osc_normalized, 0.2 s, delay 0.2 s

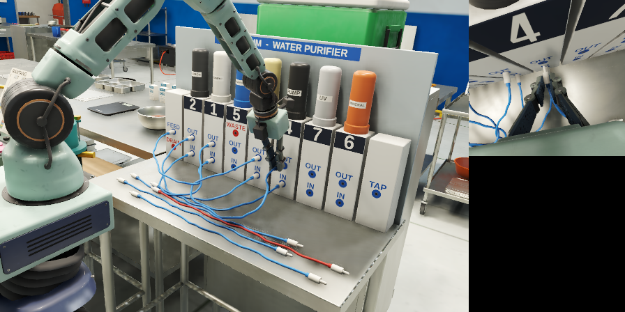R 640 -143 128, 42 0 -91, 0 -100 0, 13. Base. Camera -316 -682 563, 76 55 -36, 60 -80 5

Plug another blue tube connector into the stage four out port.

[0.029, -0.003, -0.017, 0.000, 0.000, 0.000, 1.00, 0.000, 0.000, 0.000]
